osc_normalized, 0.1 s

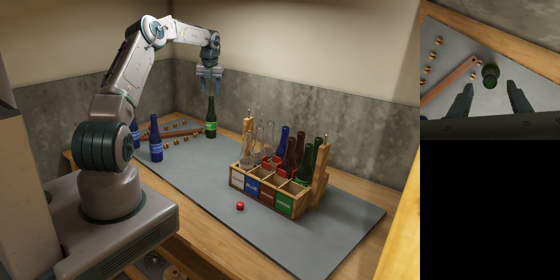R 714 246 1085, 15 8 -99, 44 -90 -1, 52. Base. Camera -243 -594 1477, 67 59 -44, 66 -75 0

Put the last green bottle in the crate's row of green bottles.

[0.012, 0.007, -0.073, 0.000, 0.000, 0.000, 0.05, 0.000, 0.000, 0.000]
